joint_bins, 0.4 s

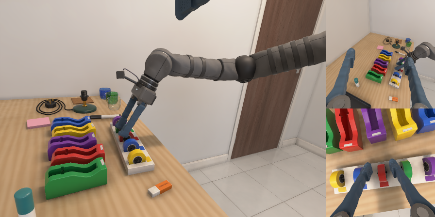R joints 62 17 -63 66 -144 78 -23, 718 -42 66, 35 31 -88, 67 -75 0, 44. L joints 36 62 -16 142 68 -73 -127, 534 218 415, 88 -39 -28, -44 -89 -11, 124. Camera 418 487 355, 28 -90 -33, -94 -32 8

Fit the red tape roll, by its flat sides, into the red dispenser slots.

128 128 127 128 129 127 128 19 128 128 128 128 128 128 128 255
